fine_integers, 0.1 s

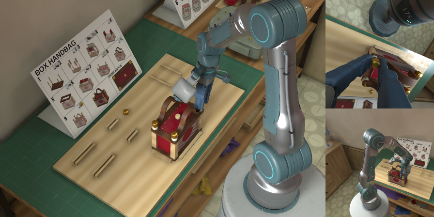R 396 -72 166, -6 20 -98, -26 94 21, 21. Camera -260 774 1404, 45 -46 -76, -71 -70 0
39639,-7246,16610,4118,-30657,-3249,2079

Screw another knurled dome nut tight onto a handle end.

40165,-7293,16502,-3748,-31286,-3415,0
